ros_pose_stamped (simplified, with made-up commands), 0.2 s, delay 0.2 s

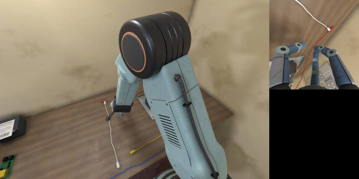R 492 -8 115, 58 -14 -81, 80 -13 59, 26, tips 0 -36 146, 7 4 147, -13 14 153. Base. Head -33 45. Camera 39 165 742, 59 -39 -71, -55 -83 0
pose: {position: {x: 0.4918, y: -0.0084, z: 0.1153}, orientation: {x: 0.728, y: 0.611, z: 0.185, w: 0.251}}
gripper: {position: 0.0259}
thumb: {thumb_x: 0.0000, thumb_y: -0.0355, thumb_z: 0.1465}
index: {index_x: 0.0070, index_y: 0.0043, index_z: 0.1465}
middle: {middle_x: -0.0126, middle_y: 0.0144, middle_z: 0.1534}
base: {forward: 0.0000, left: 0.0000, turn_left: 0.000}
head: {pan: -0.584, tilt: 0.789}

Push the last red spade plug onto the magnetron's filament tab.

pose: {position: {x: 0.5031, y: -0.0054, z: 0.1116}, orientation: {x: 0.629, y: 0.723, z: 0.152, w: 0.244}}
gripper: {position: 0.0256}
thumb: {thumb_x: 0.0000, thumb_y: -0.0351, thumb_z: 0.1458}
index: {index_x: 0.0067, index_y: 0.0042, index_z: 0.1464}
middle: {middle_x: -0.0126, middle_y: 0.0142, middle_z: 0.1532}
base: {forward: 0.0000, left: -0.0001, turn_left: 0.000}
head: {pan: -0.582, tilt: 0.789}
